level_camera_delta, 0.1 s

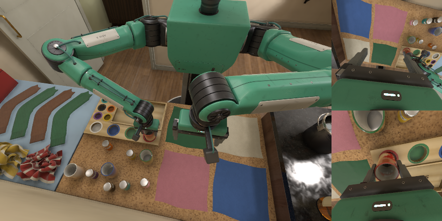R -107 737 324, 0 100 0, -98 0 19, 59. L 78 442 173, 0 100 0, -98 0 18, 110. Base. Camera 817, -2 85 53, 100 3 0

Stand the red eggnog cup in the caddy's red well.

R498500502500500500496 L500500500500500500500 B500500500
